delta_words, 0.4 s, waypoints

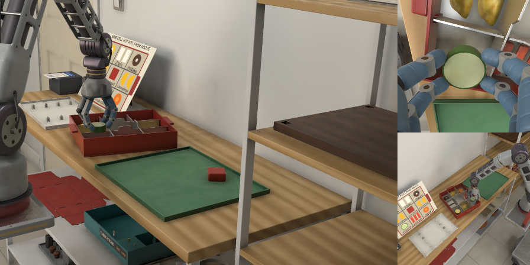R -300 563 1753, 0 100 0, 81 0 59, 38, tips 19 -26 146, 18 28 147, -18 28 147, -18 -26 147. Base. Camera 657, 1 31 95, 100 -4 0

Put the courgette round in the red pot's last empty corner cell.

R down 23 near 1 close 3t500501499i500499500m500499500r500502499 B500500500
